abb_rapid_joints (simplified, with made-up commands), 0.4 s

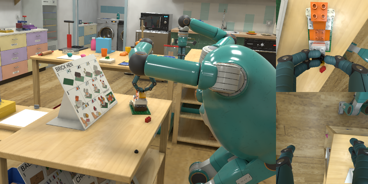R joints 129 145 -72 130 117 -108 -72, 248 -461 944, 0 1 -100, 0 100 1, 126, tips 0 -75 146, 12 74 147, -12 74 147. L joints 125 21 -69 87 -88 96 -72, 428 -130 833, 0 -1 -100, -97 -24 0, 6, tips 0 13 129, 12 -11 131, -12 -10 131. Torso joints 309. Base. Camera 286 1335 1251, 11 -95 -28, -99 -13 5
T_ROB_R: MoveAbsJ [129.3,144.6,-72.2,129.7,117.5,-107.6,-71.9], v10, fine, tool0;
T_ROB_R: g_MoveTo 126.1;
T_ROB_R: Set_thumb [0.0,-74.9,145.6];
T_ROB_R: Set_index [11.5,73.6,146.7];
T_ROB_R: Set_middle [-11.5,73.6,146.7];
T_ROB_L: MoveAbsJ [125.3,20.7,-69.0,87.2,-87.7,96.3,-72.0], v10, fine, tool0;
T_ROB_L: g_MoveTo 6.1;
T_ROB_L: Set_thumb [0.0,13.0,128.9];
T_ROB_L: Set_index [11.5,-10.6,130.8];
T_ROB_L: Set_middle [-11.5,-10.0,130.8];
Set_torso [309.3];
Set_base [0.0,0.0,0.0];

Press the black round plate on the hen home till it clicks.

T_ROB_L: MoveAbsJ [125.5,20.8,-68.9,87.0,-87.5,96.5,-72.2], v10, fine, tool0;
T_ROB_L: g_MoveTo 17.2;
T_ROB_L: Set_thumb [0.0,17.5,128.9];
T_ROB_L: Set_index [11.5,-15.5,130.8];
T_ROB_L: Set_middle [-11.5,-16.8,130.8];
